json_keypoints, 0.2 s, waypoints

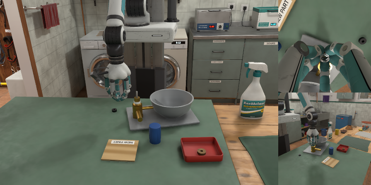R 578 36 136, 1 0 -100, -99 17 -1, 12, tips 0 -14 146, 14 -4 145, 8 11 146, -8 12 146, -13 -5 146. Base. Camera 1451 334 568, -89 -21 -41, -22 98 -4
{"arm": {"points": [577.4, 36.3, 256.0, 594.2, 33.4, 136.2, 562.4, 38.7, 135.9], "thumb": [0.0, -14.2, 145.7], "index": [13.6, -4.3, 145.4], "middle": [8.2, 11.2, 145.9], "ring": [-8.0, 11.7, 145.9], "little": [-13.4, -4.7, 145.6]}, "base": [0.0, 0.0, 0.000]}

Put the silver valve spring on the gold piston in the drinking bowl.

{"arm": {"points": [552.3, 60.8, 286.0, 562.2, 59.9, 166.0, 542.3, 62.0, 166.0], "thumb": [0.0, -6.8, 142.4], "index": [4.8, -1.7, 139.9], "middle": [2.0, 2.4, 140.1], "ring": [-1.7, 2.3, 139.7], "little": [-3.8, -1.8, 140.0]}, "base": [-0.8, 0.0, 0.000]}
